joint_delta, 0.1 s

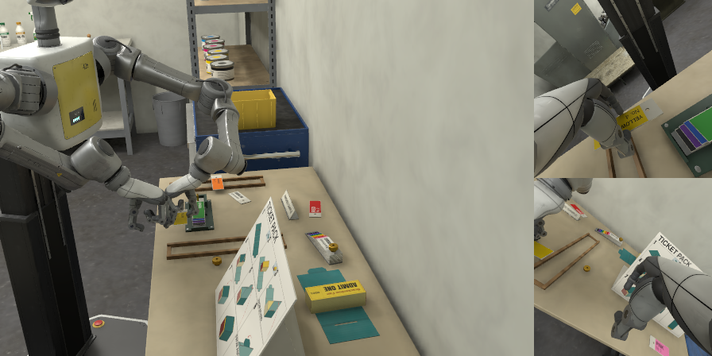R joints 85 96 -127 139 8 -32 87, 474 -329 192, 3 -1 -100, 94 35 2, 28, tips 15 20 122, 17 82 123, 7 47 80, -11 43 71. L joints 68 22 -84 77 -67 75 78, 433 -62 81, -1 -2 -100, 94 35 -1, 19, tips 16 -26 122, 18 -74 123, 7 -47 75, -11 -45 66. Torso joints 843. Base. Camera 1030 -1452 856, -21 89 -40, 98 22 -2

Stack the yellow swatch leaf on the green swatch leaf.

R500501500500500500500501t500500500m500500500r500500500 L480590495585494505499486t500496499i500504499m500500501r500500501 B500500500
